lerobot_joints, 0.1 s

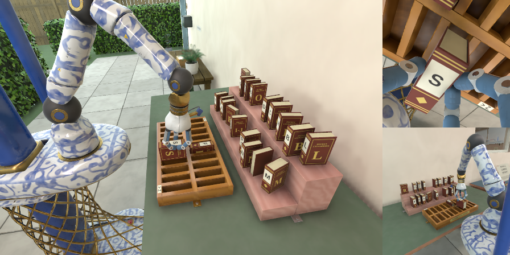R joints -10 26 -30 113 20 57 59, 428 -81 983, -14 11 -98, -2 -99 -11, 26, tips 0 -32 146, 7 13 141, -8 13 141. Torso joints 579. Base. Camera 430 -666 1430, 8 83 -55, 99 -14 -7
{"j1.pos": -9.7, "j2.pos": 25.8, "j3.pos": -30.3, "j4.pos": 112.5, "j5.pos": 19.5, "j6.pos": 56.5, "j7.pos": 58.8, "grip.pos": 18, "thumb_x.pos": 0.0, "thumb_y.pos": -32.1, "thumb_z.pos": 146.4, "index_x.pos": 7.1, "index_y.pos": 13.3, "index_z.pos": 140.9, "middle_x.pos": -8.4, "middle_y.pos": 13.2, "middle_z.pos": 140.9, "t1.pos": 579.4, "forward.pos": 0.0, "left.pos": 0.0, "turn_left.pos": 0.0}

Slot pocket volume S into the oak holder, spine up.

{"j1.pos": -9.6, "j2.pos": 26.2, "j3.pos": -30.3, "j4.pos": 112.4, "j5.pos": 19.5, "j6.pos": 56.4, "j7.pos": 58.8, "grip.pos": 8, "thumb_x.pos": 0.0, "thumb_y.pos": -15.0, "thumb_z.pos": 140.4, "index_x.pos": 7.1, "index_y.pos": 3.3, "index_z.pos": 138.8, "middle_x.pos": -8.0, "middle_y.pos": 4.2, "middle_z.pos": 138.7, "t1.pos": 579.5, "forward.pos": 0.0, "left.pos": 0.0, "turn_left.pos": 0.0}
